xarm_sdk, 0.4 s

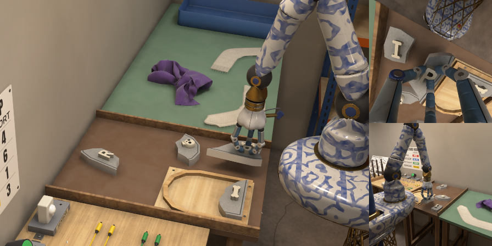R 330 -77 85, 0 0 -100, 8 100 0, 21, tips 0 -19 146, 16 9 146, -16 9 146. Base. Camera 322 1435 1083, 12 -84 -53, -98 -19 9
arm.set_servo_cartesian([330.4, -76.6, 85.3, 180.0, -0.2, 175.5])
arm.set_gripper_position(125)
arm.move_thumb(0.0, -18.8, 146.3)
arm.move_index(15.9, 9.1, 146.4)
arm.move_middle(-16.0, 9.0, 146.2)
base.move(0.0, 0.0, 0.0)

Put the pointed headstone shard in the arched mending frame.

arm.set_servo_cartesian([330.6, -75.1, 88.1, 180.0, -0.2, 174.5])
arm.set_gripper_position(39)
arm.move_thumb(0.0, -10.8, 143.0)
arm.move_index(5.9, 2.1, 141.4)
arm.move_middle(-6.0, 2.0, 141.2)
base.move(0.0, 0.1, 0.0)
